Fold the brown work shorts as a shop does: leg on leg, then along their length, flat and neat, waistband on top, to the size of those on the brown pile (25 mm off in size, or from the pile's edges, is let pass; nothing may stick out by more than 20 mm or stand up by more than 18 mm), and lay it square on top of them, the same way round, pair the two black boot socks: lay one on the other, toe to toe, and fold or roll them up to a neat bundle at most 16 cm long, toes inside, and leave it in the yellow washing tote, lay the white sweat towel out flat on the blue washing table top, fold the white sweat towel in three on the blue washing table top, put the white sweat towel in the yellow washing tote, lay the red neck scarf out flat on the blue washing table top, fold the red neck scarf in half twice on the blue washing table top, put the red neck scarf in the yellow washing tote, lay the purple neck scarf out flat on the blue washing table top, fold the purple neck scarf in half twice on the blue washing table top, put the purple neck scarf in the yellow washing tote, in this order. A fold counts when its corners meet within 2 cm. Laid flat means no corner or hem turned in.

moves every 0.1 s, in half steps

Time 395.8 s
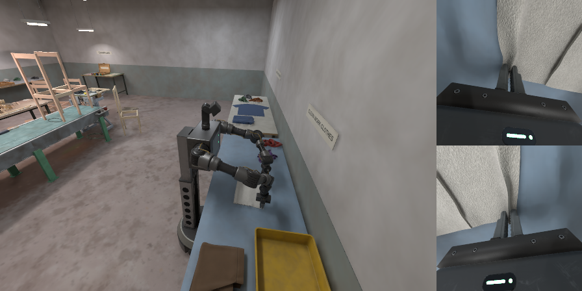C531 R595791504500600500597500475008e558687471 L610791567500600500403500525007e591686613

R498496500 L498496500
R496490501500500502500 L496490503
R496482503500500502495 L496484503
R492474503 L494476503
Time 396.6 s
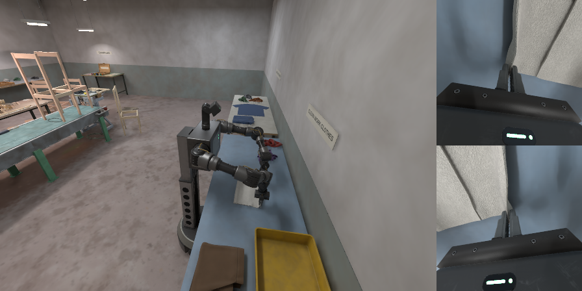C531 R591782505503600499597497475004e557681466 L606783568503600500403503525006e593680619

R465472508496500490500 L467470509496500490500
R463476510496500488500 L465476510496500488500
R463478510498500486500 L461480512496500488500
R461482510498500486500 L459482513498500486500
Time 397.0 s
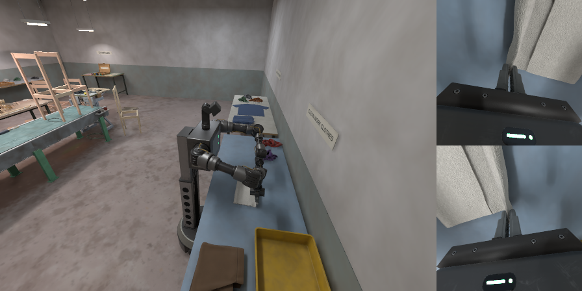C531 R584777507511599497596488475004e555678461 L599777571511599497404512525006e594676624

R459486511496500486500e499490494 L459484513498500486500
R459490511496500486500e503492504 L457490511498502488500
R457494511496498486500e505494505 L457494513496500488500
R457498511496500486500e506506509 L457498513496500486500
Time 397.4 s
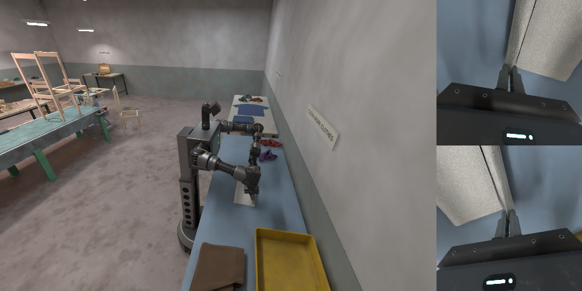C531 R575775509521598495595478476004e555676461 L590775573521598495405521525006e594675625

R459502511496500486500e508510515 L457502513497500484500
R459506511496500485500 L457506511497500484500
R459508509496500485500 L457508513497500484500
R457510511496500485500e521512553 L459510513496500485500
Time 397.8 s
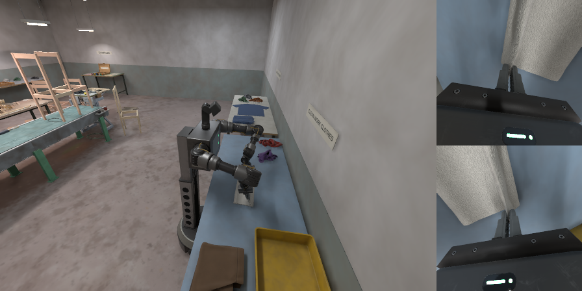C531 R567776511531595492592468477004e557679466 L582776576532595492408533524006e593678621

R459514511496500485500e527504571 L459514511496500485500
R463520510496500485500e525512581 L463520510498500486500e487518429
R467524509496500485500e523520592 L465524510498500486500e480512410
R473526506496500486500e520520598 L473526508498500486500e475512409
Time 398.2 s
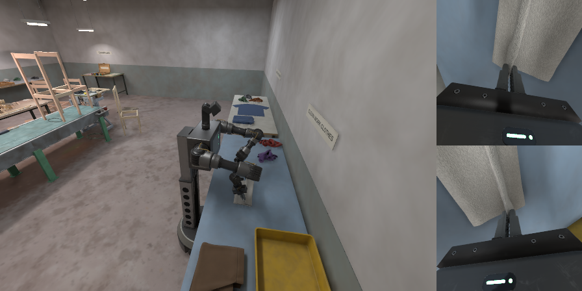C531 R559779514541591489588458478004e562682481 L574779578541590490412543523006e590682608

R478528503496500486500e516520601 L477528506498500486500e472520411
R484526503496500490500e508518588 L486526504498500488500e475522429
R492520503497500492500e503516568 L490520504499500492500
R496514503 L494514503
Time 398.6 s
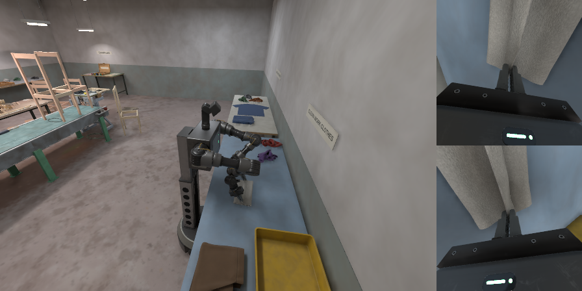C531 R555785514548587488584451479004e564686498 L570785579548587488416550522006e585686594

R498508500499500496500 L496508501499500496500
hold
hold
hold
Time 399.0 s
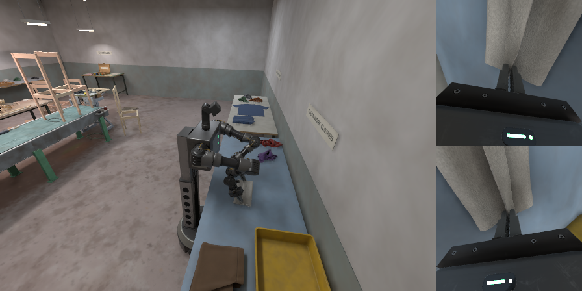C531 R555786514549586487584449479004e564687501 L570786579550586488417551522006e583688591

hold
R500502500 L500502500500500502500
R500504500500500502510 L500506500501500504500
R498508500501500506504 L498508502501500506500
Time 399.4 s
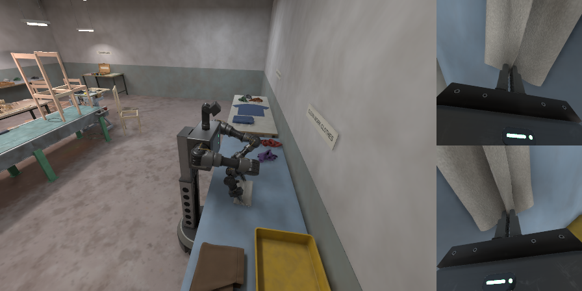C531 R555786514548587487584450479004e564687500 L570786579549587488416550522006e584688593

R496510501502500510513 L496510503502500510511
R494508501504500514500 L494506503504500514500
R490502504505500517518e492494426 L490502502505500517519
R483500505506500523500e484502415 L482500503506500523500e520492564
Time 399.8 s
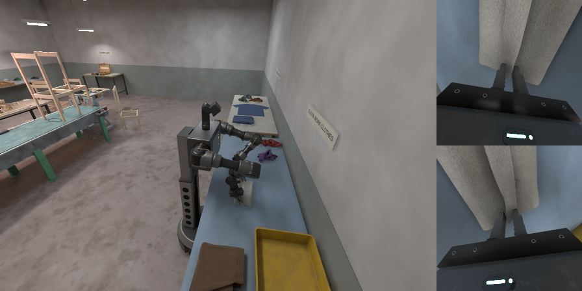C531 R554787515540591489588458478024e563686489 L569788580541591490412542523023e588686601

R475500506506500527506e481508416 L474500504506500527507e520504574
R469502509508500527500 L469502509506500527500e516506564
R465502512508500525500 L465502510504500526500
R465502510505500521500 L463502510503500522500
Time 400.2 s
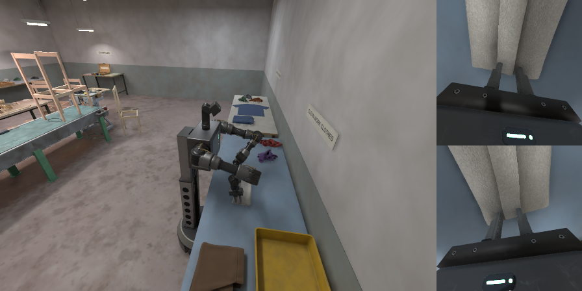C531 R548788517523597494594476476030e559687476 L563788581523597494406524524030e591687613

R463502508505500517500 L463502510505500517500
R463502510504500514500 L463502510504500515500
R463500510504500514500 L463502508504500514500
R465498510502500512500 L465500510502500512500
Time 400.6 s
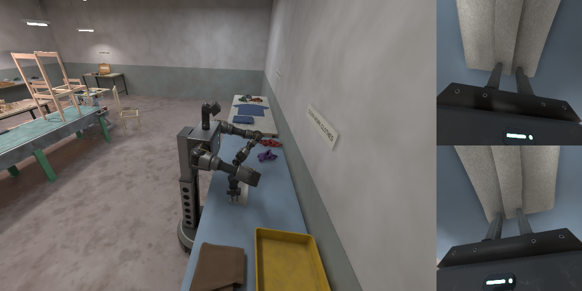C531 R541788518512599497596488476030e559688474 L555788583512599497404512525030e591688615

R465496508502500510500 L465496510502500510500
R471490507501500508500 L471488509504500510500
R477482506503500508500 L479482505503500508500
R486476502503500508500 L486478502501500506500
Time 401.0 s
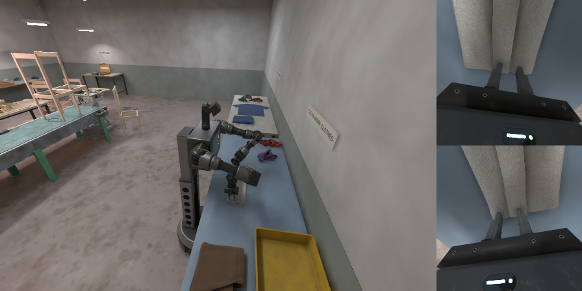C531 R534786520506600498597494476030e559688475 L549786585506600499403506525030e591687614

R494476501501500506503 L492476501501500504503
R498480502 L498478500501500504500
R500484502500500502500 L500484502
R500490500 L500490502
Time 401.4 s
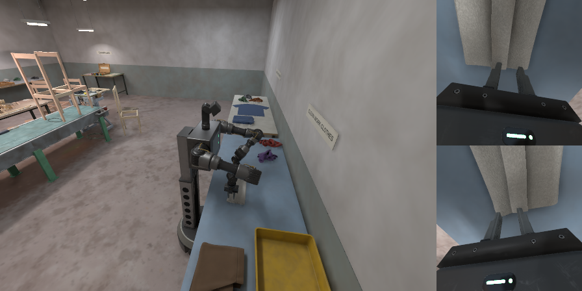C531 R534782520503600499597497476033e559684474 L548782585503600499403503525033e591684615

R500494500 L500494500
hold
R500498500
hold
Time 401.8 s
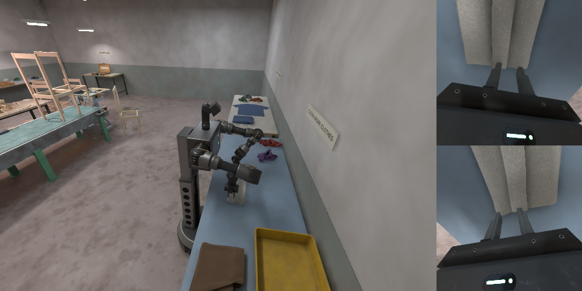C531 R534781520503600499597497476033e560683474 L548781585503600499403503525033e592683615

hold
hold
R502500500500500500503 L500500500500498500503
R504502499500500500513 L502500502500498500514
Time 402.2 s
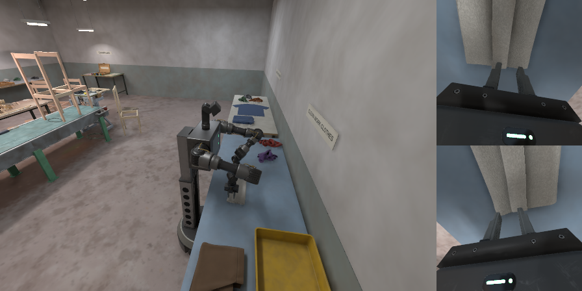C531 R534781520503600499597497476042e560683474 L549781585503600499403503525036e592683615

R510504500500498500500 L507504503500498500500
R512508500500496500523 L509508503500498500526
R516512499500494500500 L509512503500496500500
R516518499500494498514 L511518502500494500514
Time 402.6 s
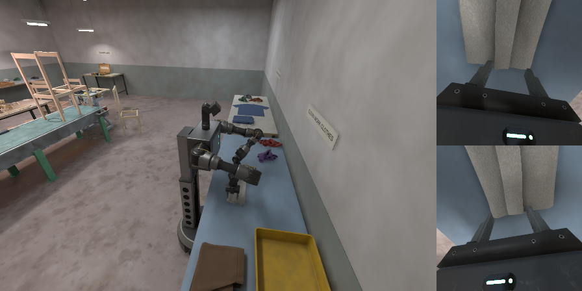C531 R537783520503600499598497479074e559684473 L550783585503600500403503522075e592684617

R510522500 L507522503500494498500
R504526501500498500500 L502526502
R500524500 L500524500
R500518500 L500518500
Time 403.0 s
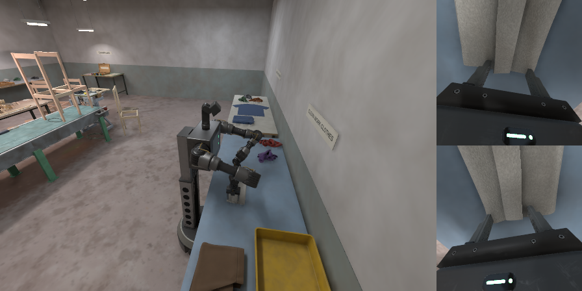C531 R538788520503600499598497480074e558688472 L551788586504600500402504520075e591688618

R500512500 L500512500
R500508500 L500508500
R500504500500500500503
R500500500500500500503
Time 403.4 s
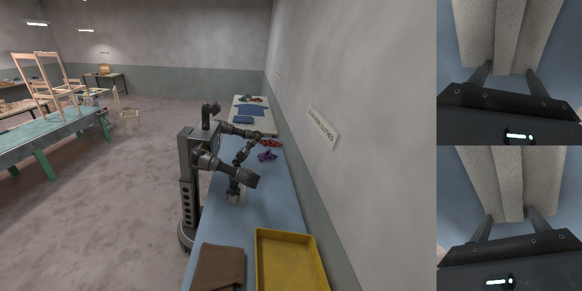C531 R538789520503600499598497480074e557690472 L551789586504600499402504520074e591690619

R500500500500500500503
R500500500500500500503
R500500500500500500497
hold
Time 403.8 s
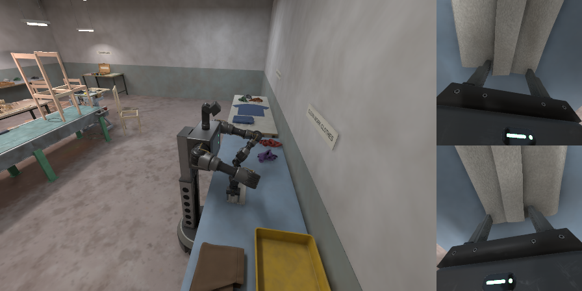C531 R538789520503600499598497480074e557690472 L551789586504600499402504520075e591690619

hold
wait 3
R498502500 L500502500
R498504500500500500503
R500504500 L500504500
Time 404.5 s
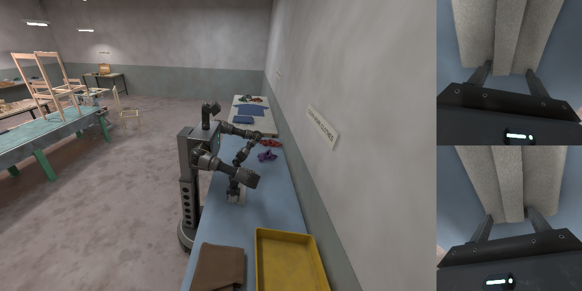C531 R538789520503600499598497480075e557690472 L551790586504600499402504521074e591690619

R500504500 L500504500
R500504500500500500497
hold
hold
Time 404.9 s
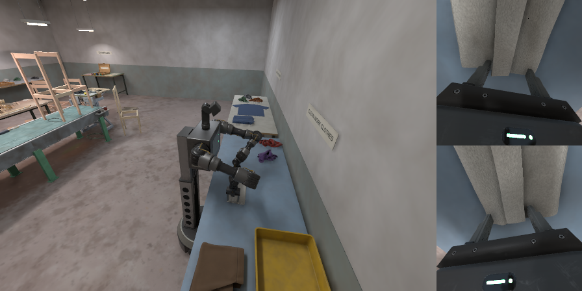C531 R538790520504600499598496480074e557690472 L551790586504600499402504520074e591690619

hold
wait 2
R498500500500500498497 L498502500500500500497
R498500500501500496492 L496502501500500498492
R494502501 L494502501499500496500
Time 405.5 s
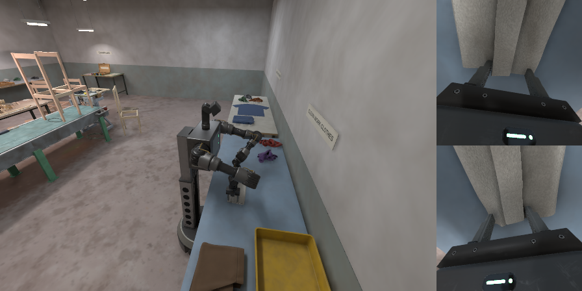C531 R538790520505600499598495480066e557691472 L551790586505600499402505520067e591691618

R492502501500500498493 L492502501500500498493
R492502501 L492502501500500498500
R492502503500500498493 L492502503500500498492
R490500504 L490502504
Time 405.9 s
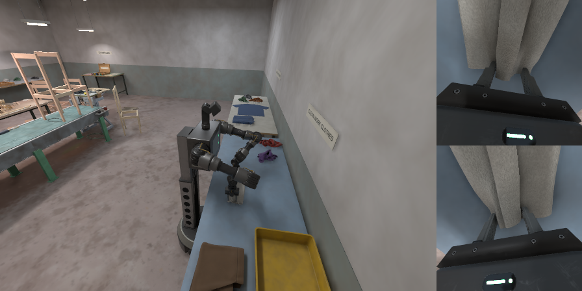C531 R536790521507600499598493480052e558692473 L549790586507600498402507520052e590691617

R490500502500500498493 L490502504500500498493
R490502502 L490502502
R490502502500500498492 L490502502500500498493
R492500501500500498500 L490500504500500498500
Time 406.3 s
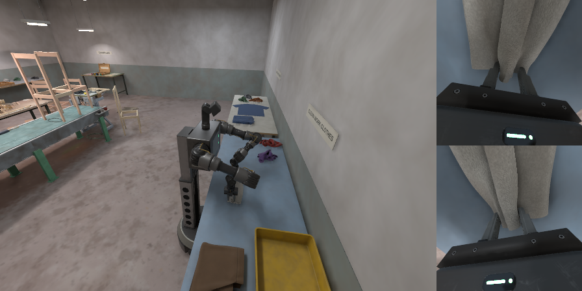C531 R534790521508600499598492480038e558693475 L548790586508600498402508520038e590692615

R492500501499500496493 L490500504499500496493
R490500502497500496500 L490502502499500496500
R490502502499500496493 L490502502499500496493
R492502501499500496500 L490502504501500496500
